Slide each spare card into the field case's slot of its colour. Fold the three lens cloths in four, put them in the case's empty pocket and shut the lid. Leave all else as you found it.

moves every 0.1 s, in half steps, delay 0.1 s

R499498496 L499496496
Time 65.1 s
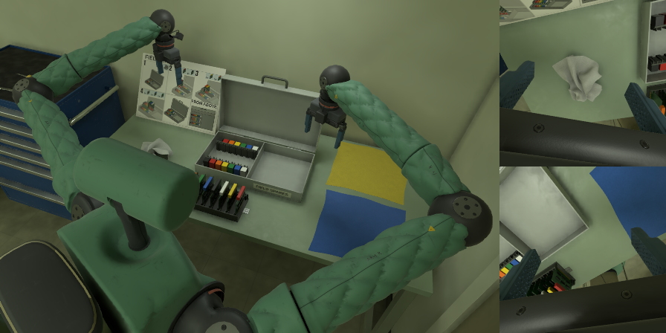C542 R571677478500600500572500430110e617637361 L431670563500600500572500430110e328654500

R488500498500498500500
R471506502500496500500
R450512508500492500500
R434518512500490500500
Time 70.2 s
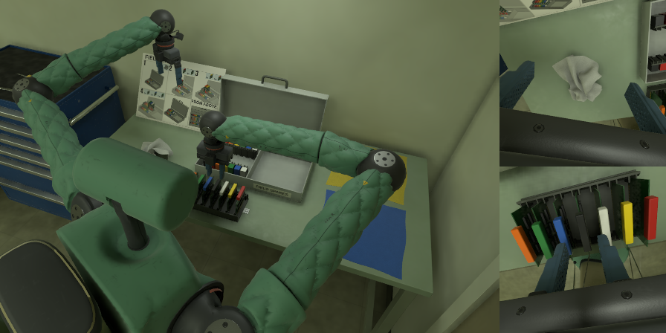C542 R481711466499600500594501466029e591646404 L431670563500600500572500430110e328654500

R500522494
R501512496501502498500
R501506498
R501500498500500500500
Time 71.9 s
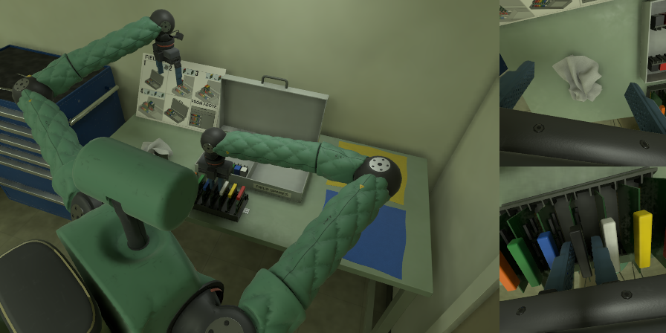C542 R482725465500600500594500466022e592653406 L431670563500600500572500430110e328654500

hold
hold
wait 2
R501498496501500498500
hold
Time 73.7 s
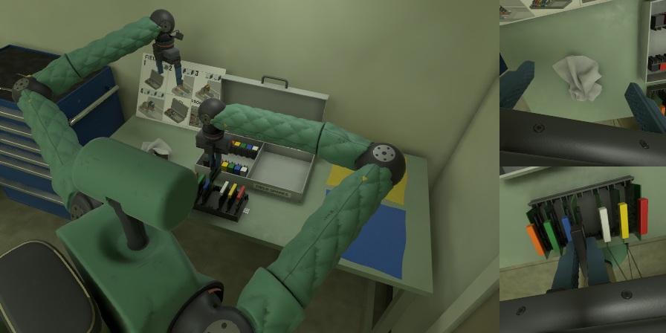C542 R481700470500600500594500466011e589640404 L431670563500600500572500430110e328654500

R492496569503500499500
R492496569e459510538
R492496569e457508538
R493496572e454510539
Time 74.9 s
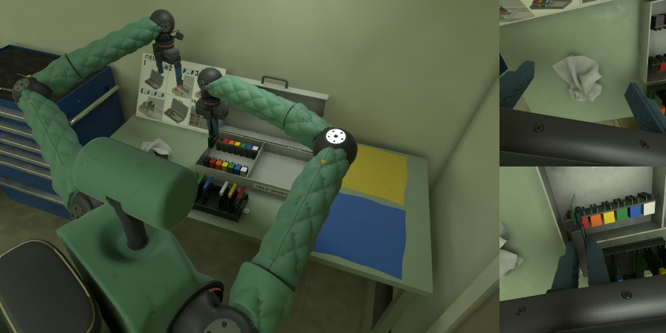C542 R476699516501600500594499466011e564644424 L431670563500600500572500430110e328654500

R494526557
R495540537
R499546515
R501540498
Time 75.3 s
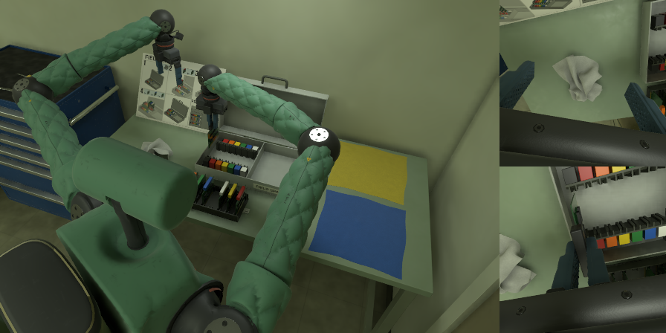C542 R475705528501600500594499466011e556649430 L431670563500600500572500430110e329654500

R499530496
R499516496
hold
hold
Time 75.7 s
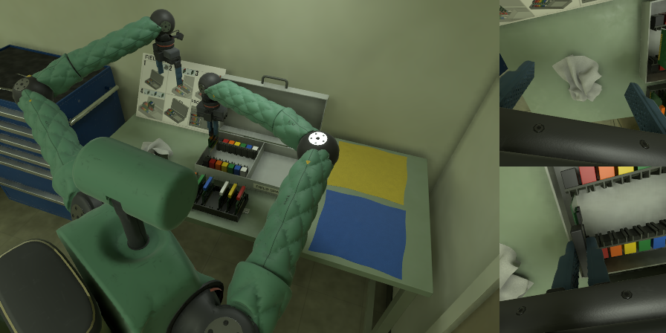C542 R475712528501600500594500466011e557652431 L431670563500600500572500430110e328654500

hold
hold
R501500496
R501506498
R499508497
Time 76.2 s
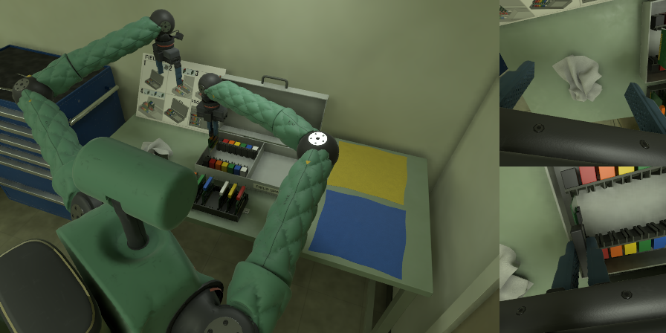C542 R475712528501600500594499466011e557652431 L431670563500600500572500430110e328654500

R499508497
R499508496
R499508496
R499508496
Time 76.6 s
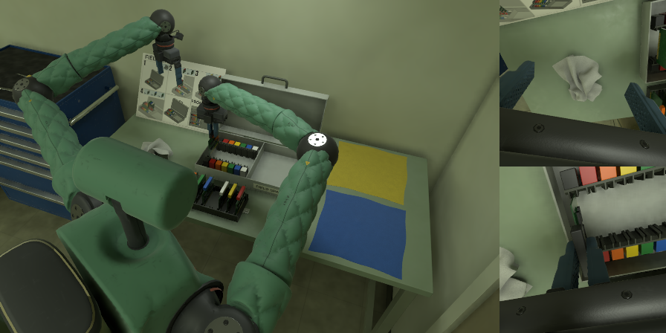C542 R475715528501600500594499466011e557654431 L431670563500600500572500430110e328654500

R501508498
R501510498
R501510496498500499500
R501508496
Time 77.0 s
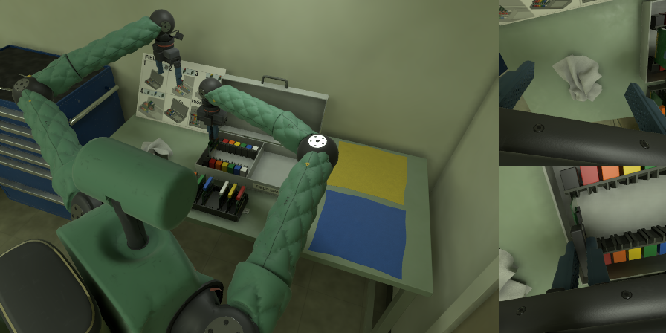C542 R475717529500600501594500466011e557655431 L431670563500600500572500430110e328654500

R501508496
R501508496
R501508496
R501508496
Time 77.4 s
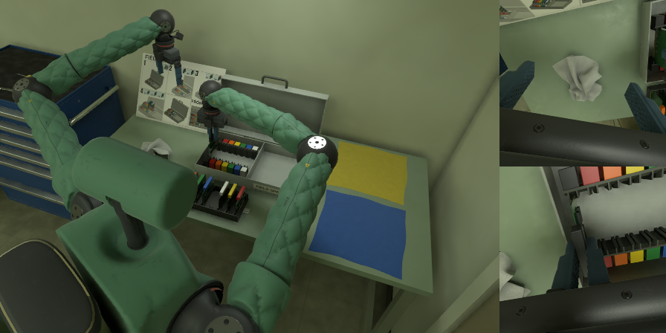C542 R475719528500600500594500466011e557657431 L431670563500600500572500430110e328654500

R501508496
R501508496
R501508496
R501510496
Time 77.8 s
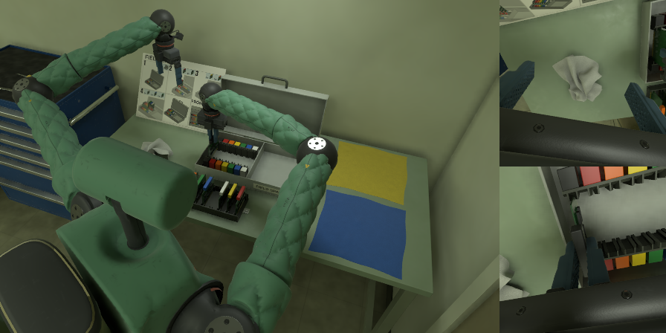C542 R475722528500600500594500466011e557658431 L431670563500600500572500430110e328654500

R501510498
R501510498
R501508496
R501508496
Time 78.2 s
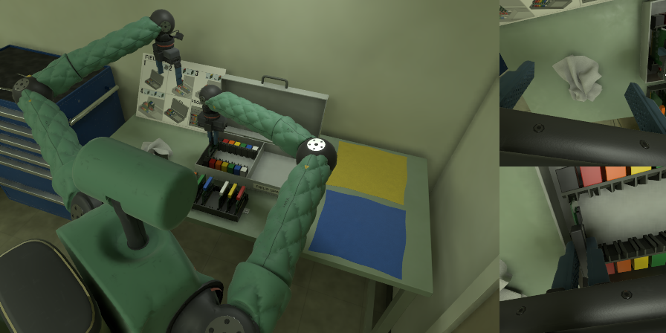C542 R475724529500600500594500466011e557659432 L431670563500600500572500430110e329654500

R501508496
R501510496
R501514496
R501496496
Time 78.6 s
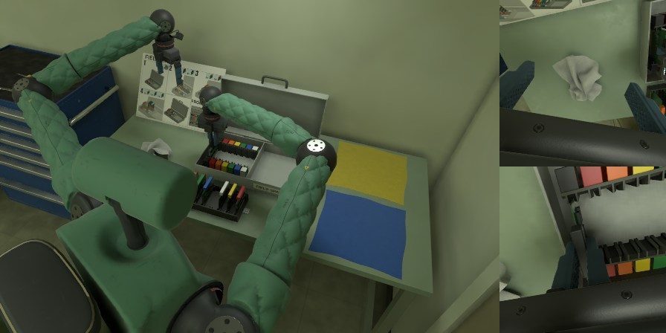C542 R475725528500600500594500466011e557660432 L431670563500600500572500430110e329654500

hold
hold
hold
hold
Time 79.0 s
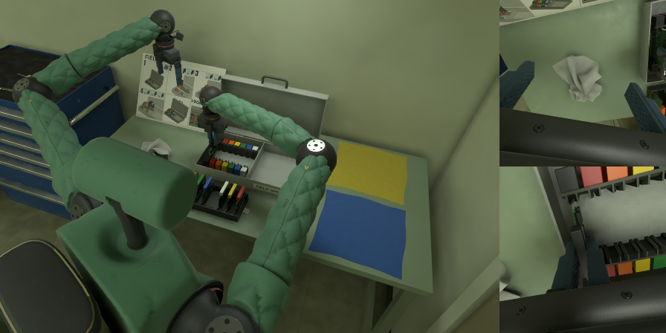C542 R475725529500600500594500466011e557660432 L431670563500600500572500430110e329654500

R501496496500500500500
R501496496500500500510
R501496496500500500507
hold
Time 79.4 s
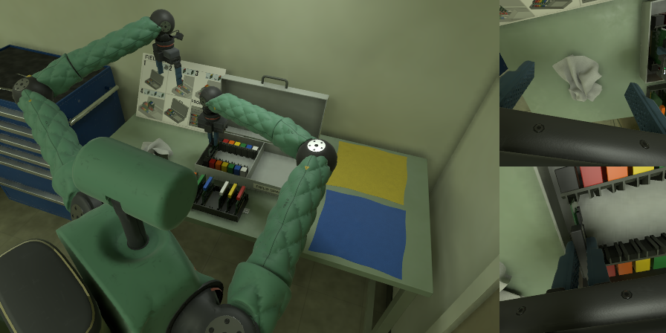C542 R475725528500600500594500466011e557660432 L431670563500600500572500430110e329654500

hold
hold
hold
R499482497
R501464496
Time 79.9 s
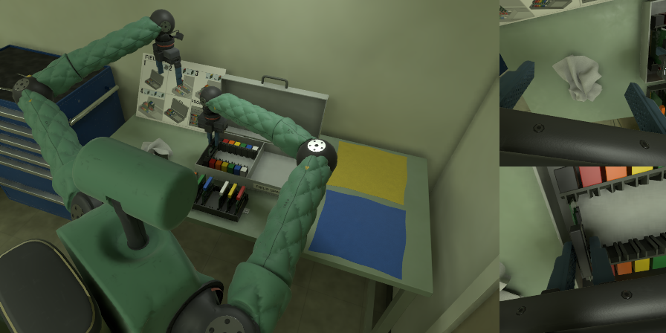C542 R475725528500600500594500466018e557660432 L431670563500600500572500430110e328654500

R502444494
R504436489
R511442468501502498500
R521458446
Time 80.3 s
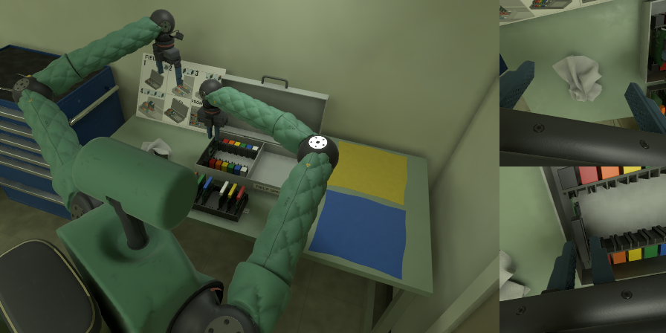C542 R475716528500600500594500466018e558655431 L431670563500600500572500430110e328654500

R529478432500500500500
R531488424
R530496424
R530498424
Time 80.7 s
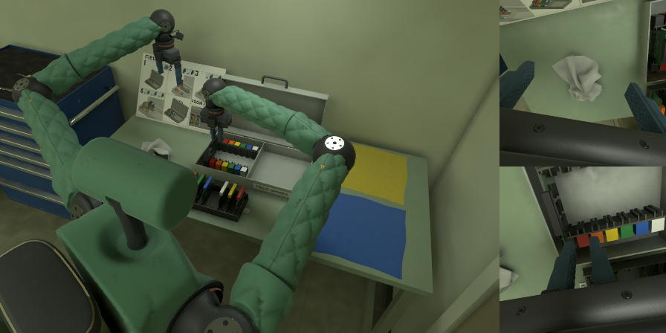C542 R480711516500600500594500465018e568651424 L431670563500600500572500430110e329654500

R529498425
R530496424
R530496422e545494463
R530496422e543498464
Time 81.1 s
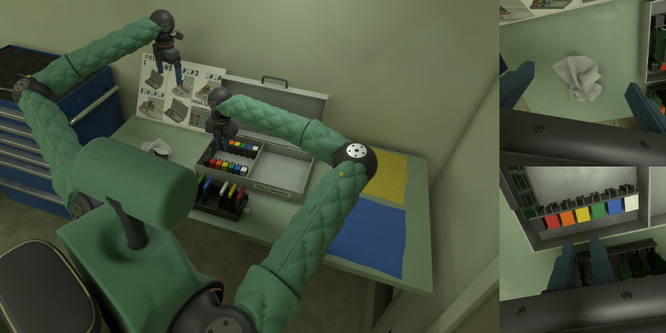C542 R486711500500600500594500465018e580650415 L431670563500600500572500430110e328654500

R530498424e543500462
R531498424
R531498424
R530496424
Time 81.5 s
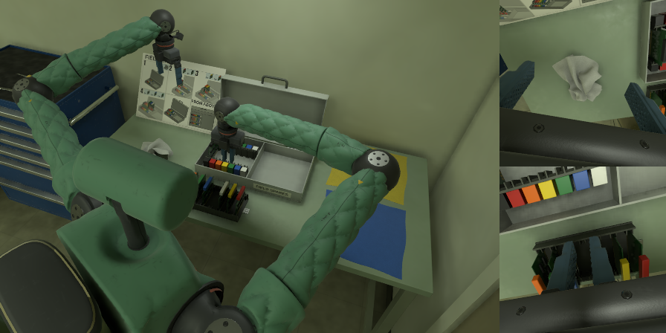C542 R492711485500600501594500465018e591648405 L431670563500600500572500430110e328654500

R530496424
R530496424
R532500422
R529502425
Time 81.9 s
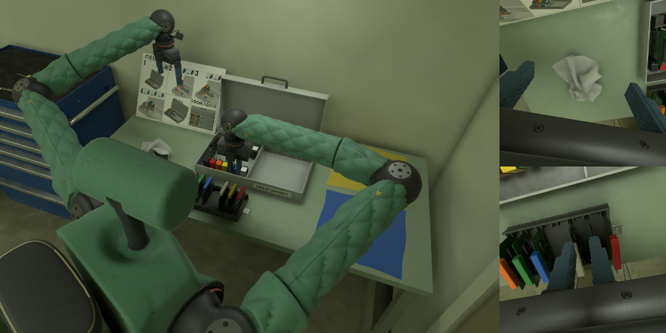C542 R499711470500600500594500465018e600648395 L431670563500600500572500430110e328654500

R524516440e527510467
R516528457
R508534477
R503530492
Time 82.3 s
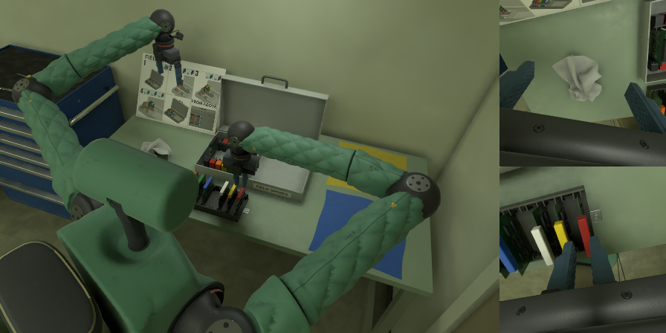C542 R503714458500600500594500465018e607649386 L431670563500600500572500430110e328654500

R501518498
hold
R499496496
hold
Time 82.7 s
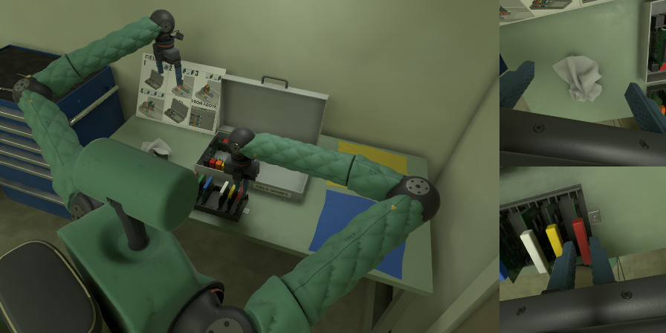C542 R504719457500600500594500465018e608652386 L431670563500600500572500430110e328654500

hold
hold
R501506498
R501514498
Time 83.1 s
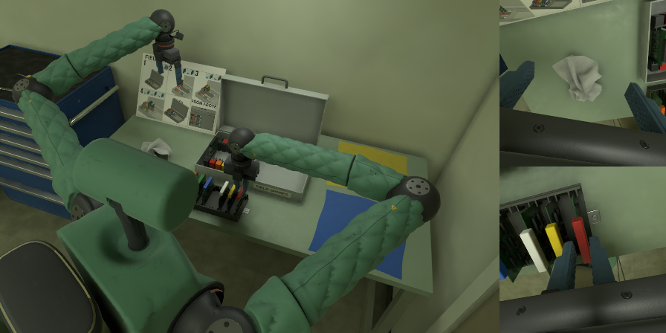C542 R504719457500600500594500465018e608651386 L431670563500600500572500430110e328654500

R501520498
R501520498
R499520497
R499518497
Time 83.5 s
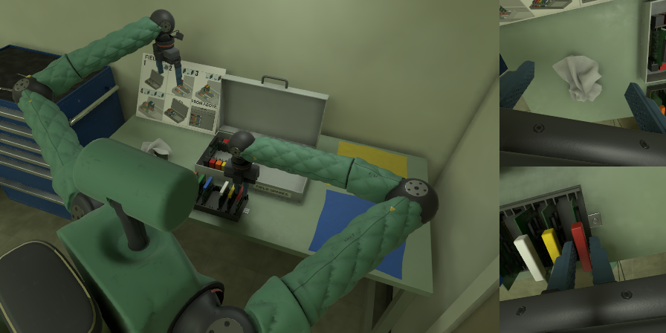C542 R504723457500600500594500465018e608654387 L431670563500600500572500430110e328654500

hold
R501502496
hold
hold
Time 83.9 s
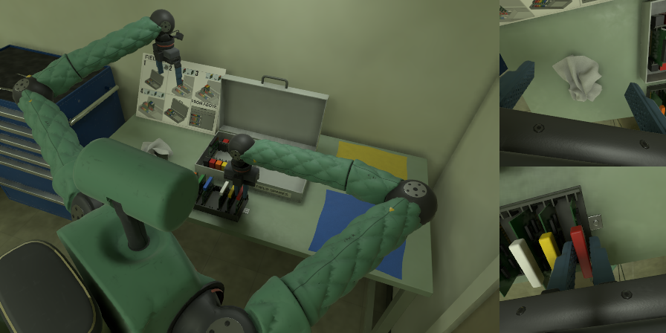C542 R504725457500600500594500465018e608656387 L431670563500600500572500430110e328654500

R499498497500500500482
hold
hold
hold
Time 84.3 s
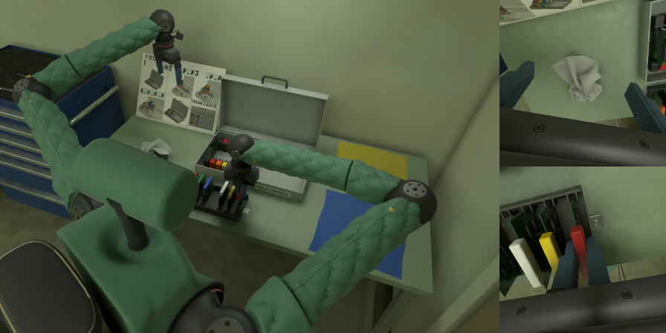C542 R504725457500600500594500465011e608656387 L431670563500600500572500430110e328654500

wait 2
R501482496
R501466496
R501448498e493472502
R501440498501500498500e491466501
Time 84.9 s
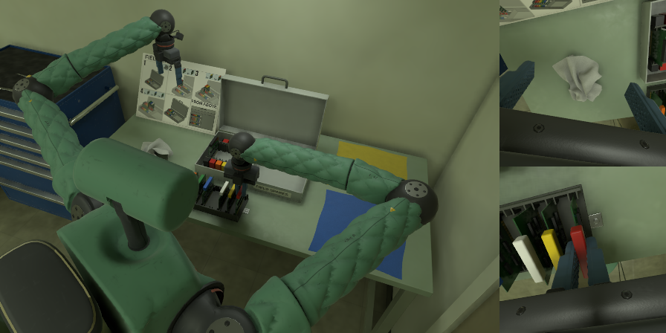C542 R504722457500600500594500466011e608654387 L431670563500600500572500430110e328654500

R501428496e492464497
R501424498e495470496
R499424502e489466500
R495428509
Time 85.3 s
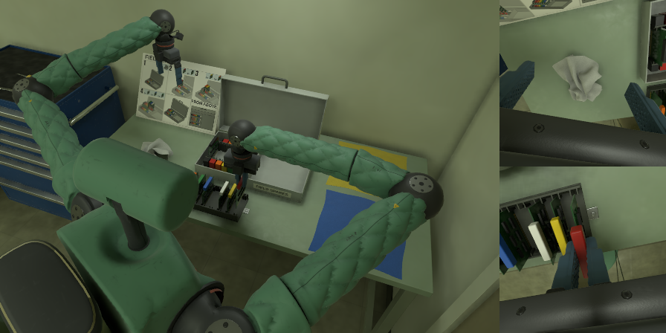C542 R504710457500600500594500466011e607647385 L431670563500600500572500430110e328654500

R488446528
R483464547
R478482560
R476492566
